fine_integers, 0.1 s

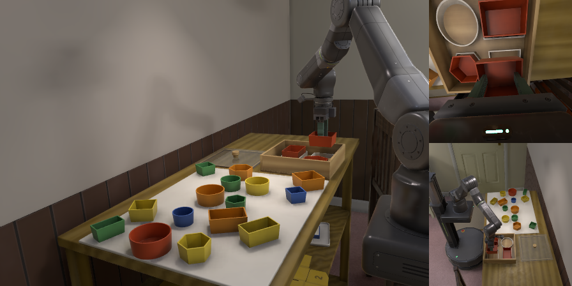R 423 -501 933, 0 0 -100, 5 -100 0, 59. Base. Camera 70 786 1243, 54 -81 -24, -84 -54 -6
42266,-50126,93343,-31369,-795,26,5916,0,0,0

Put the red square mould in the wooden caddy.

42368,-51616,92664,-31453,-385,25,6117,-4,-15,1
